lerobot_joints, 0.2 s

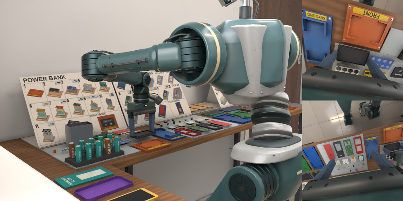R joints 90 44 -76 125 -82 101 -98, 347 -140 217, 0 0 -100, 0 100 0, 110. L joints 83 31 -102 101 81 -76 72, 433 102 38, 1 0 -100, 0 100 0, 90. Torso joints 346. Base. Camera -625 949 402, 75 -64 -17, -65 -76 -2
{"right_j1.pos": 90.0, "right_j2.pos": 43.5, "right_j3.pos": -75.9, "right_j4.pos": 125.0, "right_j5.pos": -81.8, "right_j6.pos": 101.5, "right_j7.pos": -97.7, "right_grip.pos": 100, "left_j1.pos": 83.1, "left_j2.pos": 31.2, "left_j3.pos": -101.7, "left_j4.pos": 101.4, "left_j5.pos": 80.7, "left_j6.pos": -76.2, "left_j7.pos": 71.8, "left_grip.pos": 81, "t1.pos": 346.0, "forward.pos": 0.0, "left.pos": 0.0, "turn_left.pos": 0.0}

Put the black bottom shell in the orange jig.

{"right_j1.pos": 90.1, "right_j2.pos": 43.5, "right_j3.pos": -75.8, "right_j4.pos": 125.0, "right_j5.pos": -81.6, "right_j6.pos": 101.6, "right_j7.pos": -97.7, "right_grip.pos": 100, "left_j1.pos": 84.6, "left_j2.pos": 34.9, "left_j3.pos": -103.6, "left_j4.pos": 109.8, "left_j5.pos": 79.8, "left_j6.pos": -75.8, "left_j7.pos": 76.6, "left_grip.pos": 76, "t1.pos": 344.9, "forward.pos": 0.1, "left.pos": 0.0, "turn_left.pos": 0.0}
